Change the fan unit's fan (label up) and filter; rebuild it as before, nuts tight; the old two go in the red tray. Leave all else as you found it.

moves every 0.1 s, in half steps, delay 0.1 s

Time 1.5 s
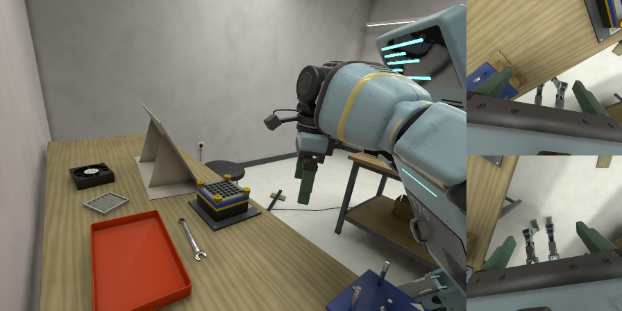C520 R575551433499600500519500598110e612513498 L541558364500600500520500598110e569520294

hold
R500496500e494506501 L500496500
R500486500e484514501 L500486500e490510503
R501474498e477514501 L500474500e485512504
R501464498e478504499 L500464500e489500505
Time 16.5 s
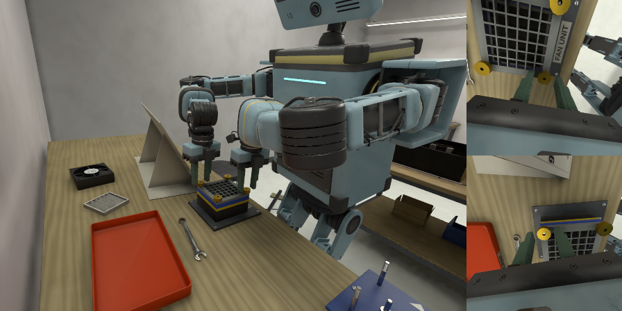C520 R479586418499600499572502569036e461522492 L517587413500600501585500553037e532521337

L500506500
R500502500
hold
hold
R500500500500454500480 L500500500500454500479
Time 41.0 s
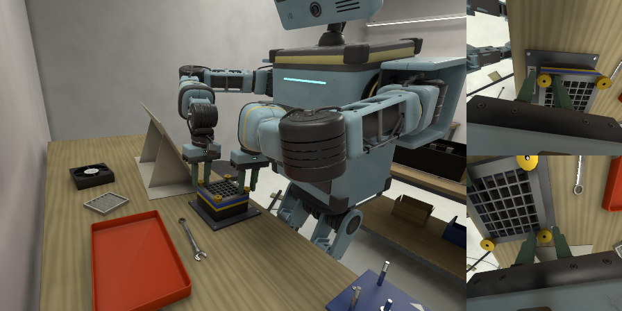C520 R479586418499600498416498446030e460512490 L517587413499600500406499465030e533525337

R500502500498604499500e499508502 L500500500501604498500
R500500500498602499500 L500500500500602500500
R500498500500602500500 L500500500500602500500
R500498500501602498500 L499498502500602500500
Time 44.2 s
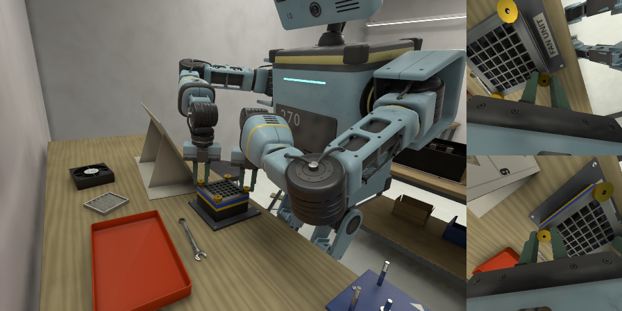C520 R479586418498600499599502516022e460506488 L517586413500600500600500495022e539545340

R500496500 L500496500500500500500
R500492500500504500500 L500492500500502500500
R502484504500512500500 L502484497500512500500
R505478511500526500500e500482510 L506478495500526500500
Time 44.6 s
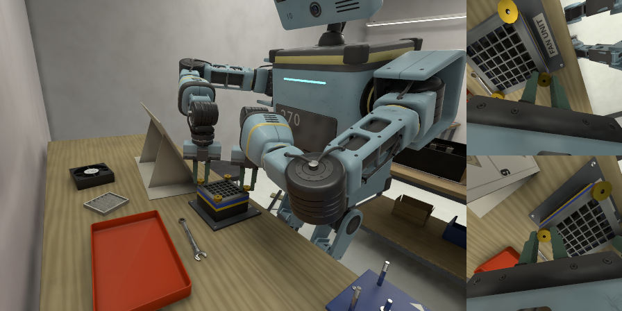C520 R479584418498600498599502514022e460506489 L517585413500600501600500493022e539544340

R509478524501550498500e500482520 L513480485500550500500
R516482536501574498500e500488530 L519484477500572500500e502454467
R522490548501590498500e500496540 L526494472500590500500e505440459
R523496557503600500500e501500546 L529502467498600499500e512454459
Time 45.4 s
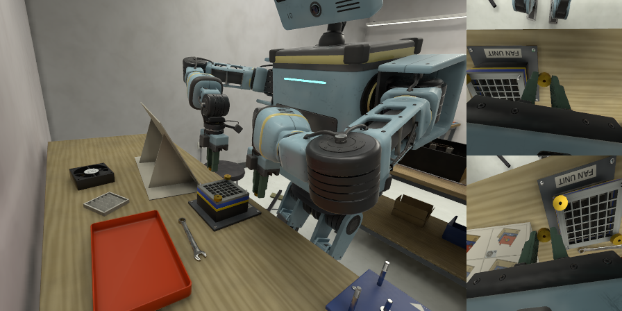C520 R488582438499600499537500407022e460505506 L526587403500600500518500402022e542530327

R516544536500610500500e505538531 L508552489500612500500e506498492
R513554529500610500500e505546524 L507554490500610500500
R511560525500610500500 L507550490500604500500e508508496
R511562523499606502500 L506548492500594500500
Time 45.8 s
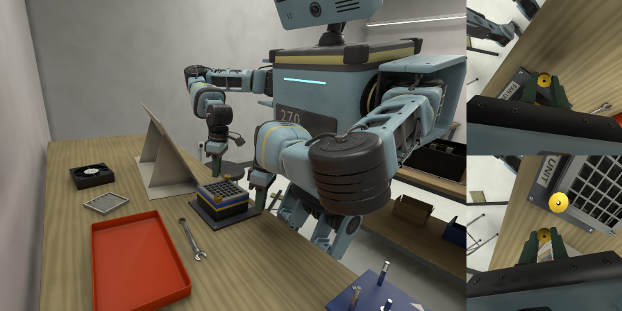C520 R491591444500600499466499406022e461511511 L527597401500600500448500415022e543530326

R509556519499592502500 L506542495500572500500
R507548515500572500500 L505536496500548500500
R504538508500546500500 L502526497500526500500
R502528504500524500500 L500518500
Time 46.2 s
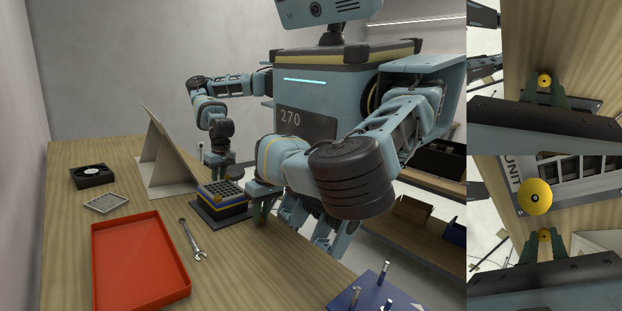C520 R492603448499600499418499443022e463522515 L529606399500600500414500448022e544532326

R500516500 L500510500
R500510500
R498506499
hold
R498506499500500500500
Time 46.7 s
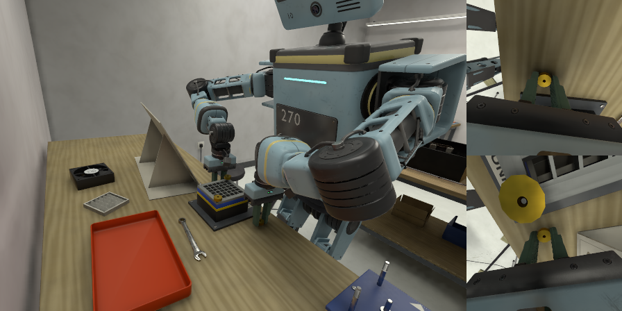C520 R492606448499600499414499449022e464525515 L528606399499600500413499450022e544532326

hold
R498506499500500500515 L500508500501498498515
R499504502 L500506500
R499500502 L498496499500500500500
R500494500
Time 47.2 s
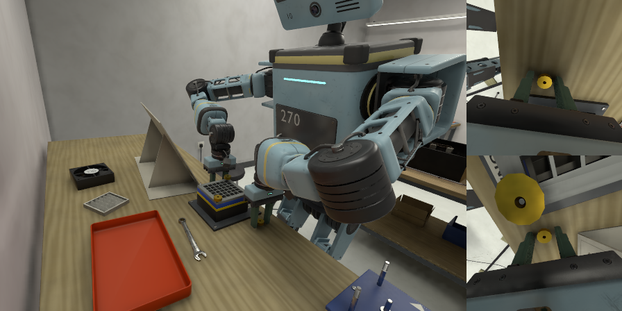C520 R492607448499600499414499449037e464526515 L529607399500600500414500450037e545533326

L500496500
hold
hold
R500494500 L500494500
R500486500500504500500 L499486502500502500500
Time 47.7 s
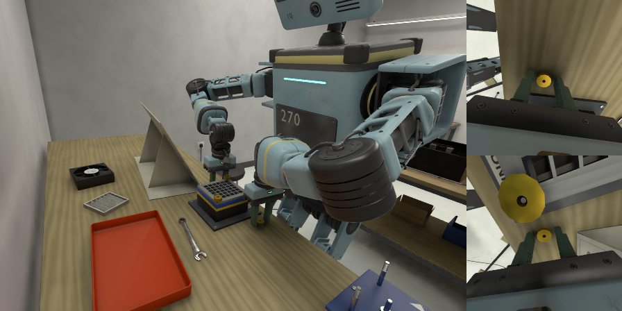C520 R492606448499600499414499449037e464525515 L528606399500600500414500450037e545533326

R500474500500516500500 L497472500500514500500
R501466498500530500500 L494462501500532500500
R502458497500554500500e498486503 L488452499500554500500
R504454495501574498500e497486500 L483446500500574500500e482436501
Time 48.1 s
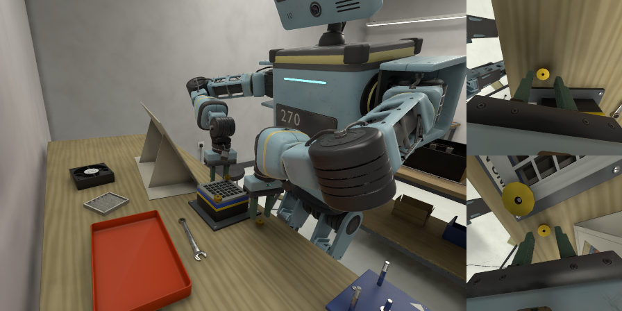C520 R493600448499600499407498464037e464524516 L528600399500600500406500465037e543528325

R503452492501590498500e499492502 L480444500500590500500
R505454494500600500500e500496500 L478444499500600500500
R505456494500602500500e498496499 L476450499501604498500
R504456491500602500500e498494496 L471458499498602499500
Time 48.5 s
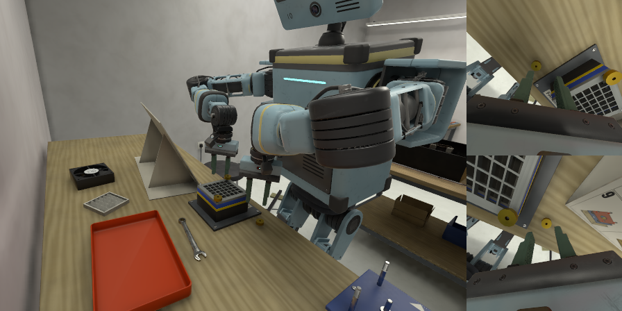C520 R494588446499600499409499541037e463521516 L522586399499600500409499542037e539511326

R507464488501602498500e497498488 L462472497498600499500
R509472481500600500500e495502479 L455482497500600500500
R513482475500600500500e494510468 L450492498501600498500
R516488467500598500500e494514461 L445496497500600500500
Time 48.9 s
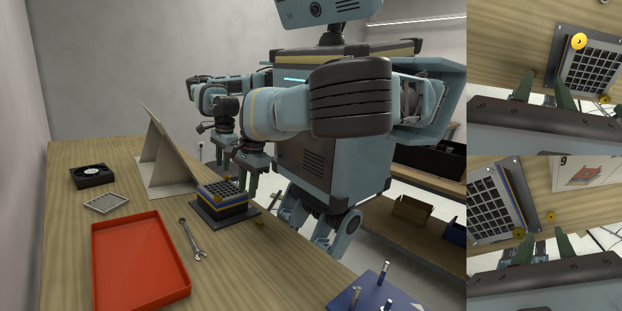C520 R496581442499600499462500592037e462521512 L513582398500600500462500593037e538505328

R519496464500596500500e496520455 L444500496500600500500
R519498464499592502500e496520455 L444498496500600500500
R517502470499578502500e498518462 L448500497500592500500
R512502477499560502500 L454500499500580500500
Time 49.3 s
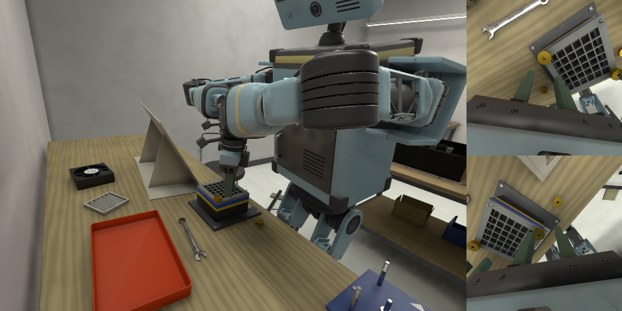C520 R500581435499600499527501596037e462526502 L501582398500600500533500594037e535505332

R506498485499538502500 L467498498500560500500
R505500494498518499500 L481502499500538500500
L488502499499520502500
R500500500500502500500
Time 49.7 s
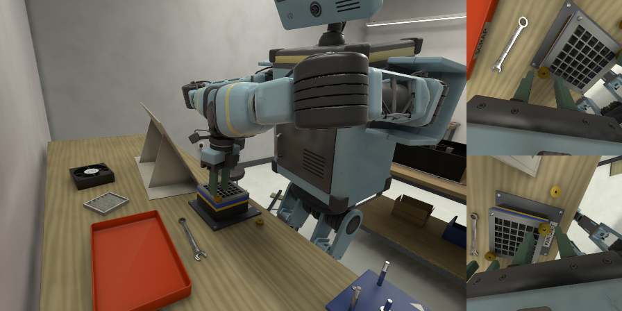C520 R501581433499600499545502590037e462527500 L496582397500600500561500579037e534505333

hold
hold
R500506500500502500500 L501504498500502500500
R500514500501504498500 L501510498501504498500
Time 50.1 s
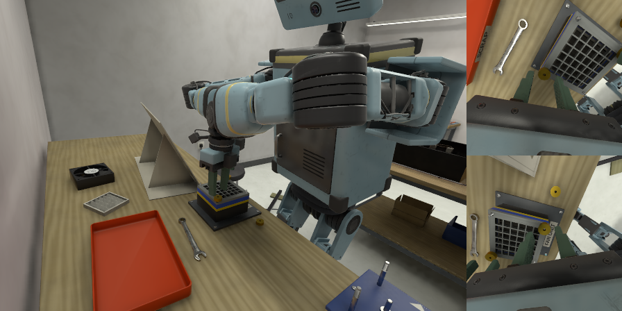C520 R501581433498600499546502589037e462527500 L496582397500600500563500578037e533505334

R502522501501506498500 L502520501501506498500
R500528500501506498500 L500526500500508500500
R500526500 L500524500
R500518500 L500518500
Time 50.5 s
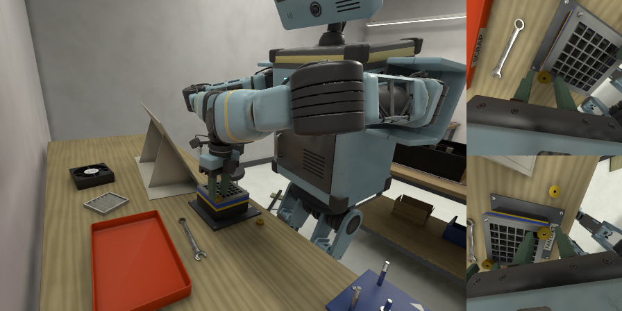C520 R501586433500600500549500587037e463531500 L496587397500600500566500575037e533508334

L502510501
R500502500
L500500500
hold
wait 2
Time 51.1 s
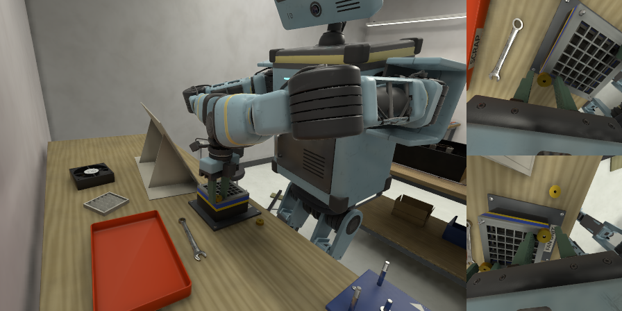C520 R501587433499600500549501587037e463531500 L496588397500600500566500575037e533509334

R500500500500456500479 L500500500500456500479
R500500500500410500500e494478495 L500500500500410500500
R500500500500394500500 L500500500500394500500
R500500500500394500500 L500500500500394500500
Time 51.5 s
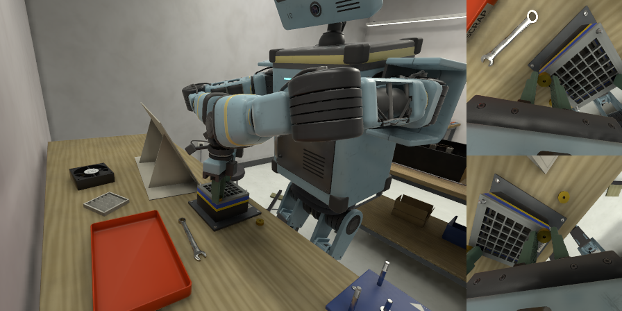C520 R501588433499600500508500600024e462529500 L496588397500600500529500596024e533509334

R500500500500394500500e494476495 L500500500500392500500
R500500500500392500500 L500500500500392500500
R500500500500392500490 L500500500500392500490
R500500500500392500500e495476494 L500500500500392500500e501502498
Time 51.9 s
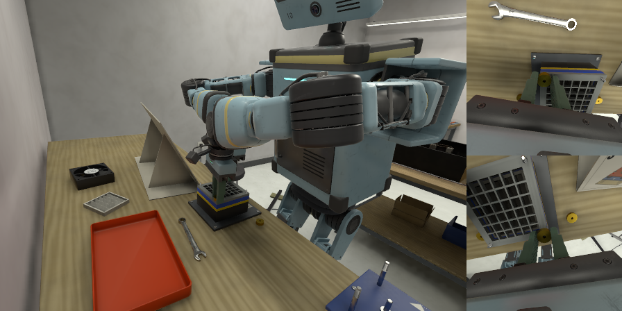C520 R501587433499600499434500575024e461524499 L496588397500600500451500587023e533511333

R500500500501392498500 L500500500500392500500
R500500500501392498500 L500500500500392500500
R500500500500394500500 L501500498500394500500
R500500500498394499500e496476495 L501500498500394500500
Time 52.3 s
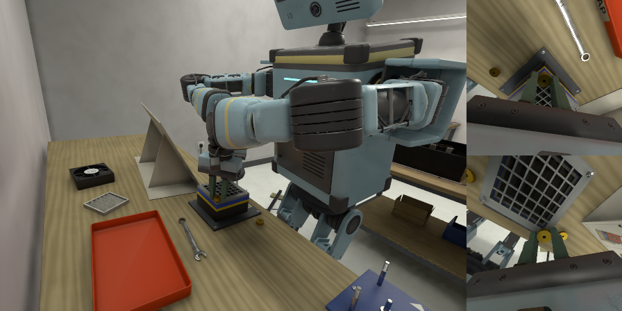C520 R501587433499600500400499504023e460520497 L496588398500600500403500525023e534512333

R500500500500392500500 L501500498500392500500
R500500500500392500500 L501500498500392500500e500504500
R500500500500392500500 L500500500500392500500
R500500500500392500500 L500500500500392500500
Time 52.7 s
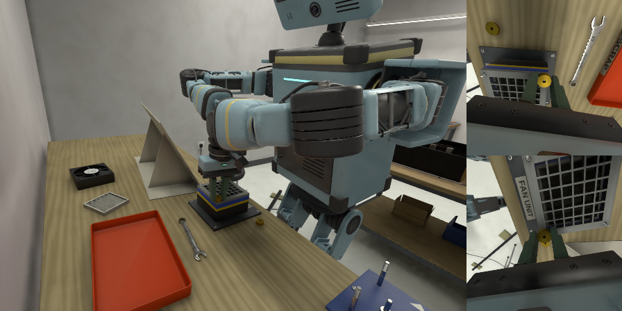C520 R501587433499600499436499423023e460514496 L496588397500600501421500439022e534514332

R500500500500394500500e499476492 L500500500500392500500
R500500500500394500500 L500500500501394498500
R500500500500392500500 L500500500501394498500
R500500500500392500500 L500500500500392500500
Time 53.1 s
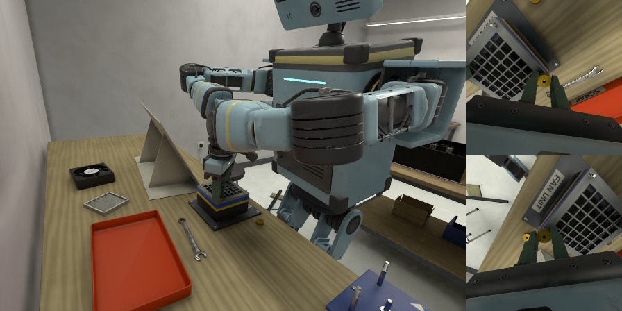C520 R501587433499600499511499401023e459509494 L496588397500600501489501401022e535517332

R500500500500392500500e500478490 L500500500500392500500e503506500
R500500500500394500500 L500500500500394500500
R500500500500392500500 L500500500500392500500
R500500500500392500500 L500500500500392500500
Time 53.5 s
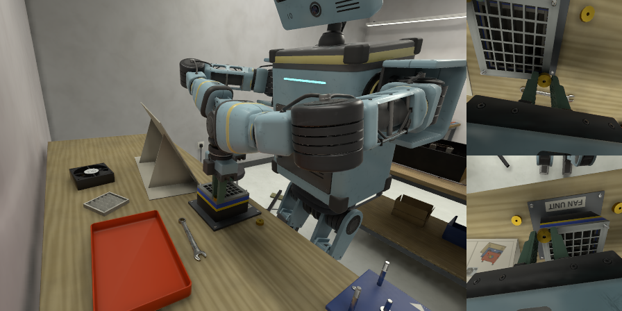C520 R501587433499600499579500439023e459505492 L496588398500600500564501424022e535519332

R499500502500392500500e503476490 L500500500501392498500
R499500502500392500500 L501500498501392498500
R499500502500394500500 L501500498500392500500
R499500502500400500500 L501500498498400499500e502508501
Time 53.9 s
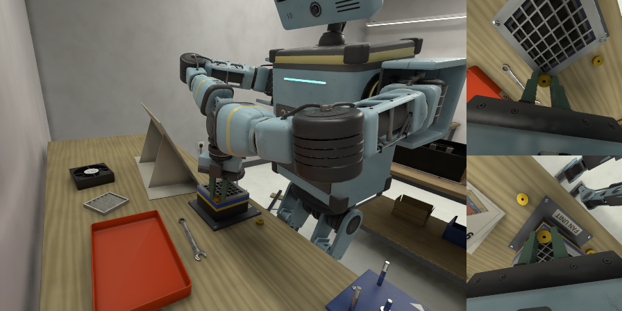C520 R501587433499600499599501515023e460501490 L496588398499600501600501494022e536523332

R499500502500438500500 L501500498498438499500
R499500502500478500500 L501500498498478499500
hold
hold
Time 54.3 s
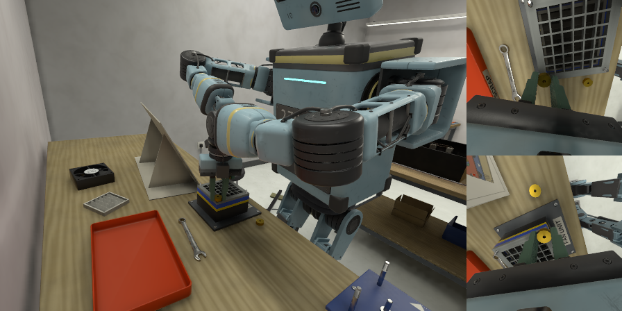C520 R501587433500600499591501542023e460499490 L496588398499600501598500522022e536523332

R499500502502544501510 L501500498500544500510
R499500502502588501506 L501500498500588500508
R500500500500604500500 L500500500500604500500
R500500500500604500500e498514506 L500500500498604499500
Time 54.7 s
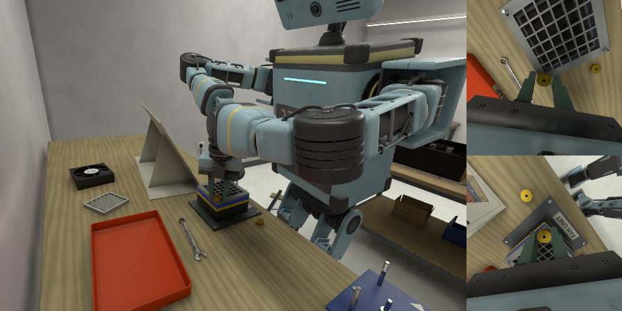C520 R501587433499600499600501492023e460502491 L496588397500600501596501471030e536522332

R500500500500604500500 L500500500498602499500
R500500500500604500500 L500500500500602500500e496482502
R500500500500602500500 L500500500502604501500
R500500500500602500500 L500500500500604500500
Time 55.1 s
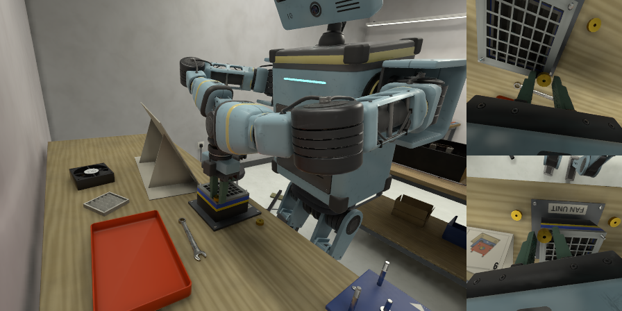C520 R501587433500600499573500431029e460505492 L496588397500600500557500418030e535519332

R500502500500604500500 L502500501500602500500
R500500500500604500500 L500498500500602500500
R501500498500602500500e499514502 L500500500500604500500e497486500
R501500498502602501500 L500502500500604500500
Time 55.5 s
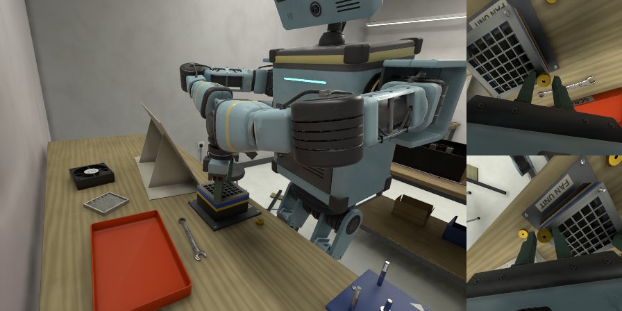C520 R501587433500600499503499400029e459510494 L496588397500600500483500402030e535517332

R500500500502602501500 L500500500500602500500
R500500500500604500500 L500498500502602501500
R500500500500604500500 L500500500500604500500
R500500500500602500500e501516506 L500502500500604500500e498488503
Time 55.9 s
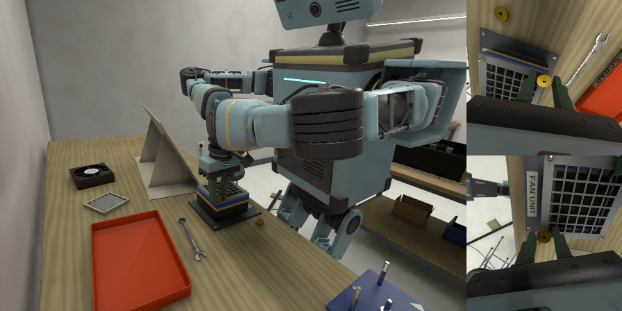C520 R501587433500600499432499427029e460514495 L496588397500600501418500442030e534515332

R500500500500602500500 L500500500500602500500
R500500500500602500500 L500498500500602500500
R500500500500604500500 L500500500500604500500
R500500500500604500500e502516504 L500500500500604500500
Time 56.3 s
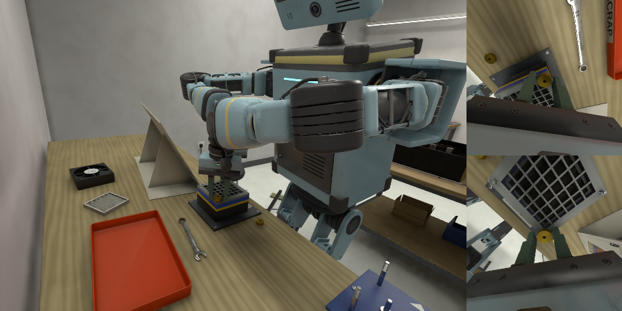C520 R501587433500600499400500505029e460519497 L496588397500600500403500526030e534512333

R502500501500602500500 L500500500500602500500
R500500500502602501500 L500500500500602500500
R500500500500602500500 L500500500500602500500e498488503
R500500500500604500500 L500500500500604500500
